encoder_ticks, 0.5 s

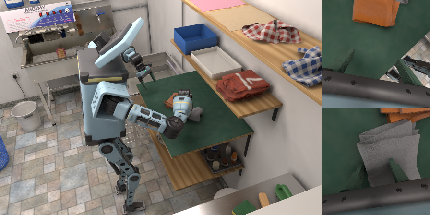R joints 72 31 -77 96 63 -81 108, 478 -110 905, 14 13 -98, 70 68 19, 59. L joints 70 77 -78 144 62 -55 21, 320 211 997, 34 -41 -85, -77 -64 0, 101. Torso joints 509. Base. Camera -31 -1358 2092, 20 75 -64, 95 -30 -5
2868,2396,1174,3139,2761,1132,3282,59,2844,2919,1164,3690,2749,1421,2289,101,509,0,0,2048

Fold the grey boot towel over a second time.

2854,2407,1183,3155,2737,1174,3285,50,2845,2920,1164,3689,2750,1421,2288,101,509,0,0,2048
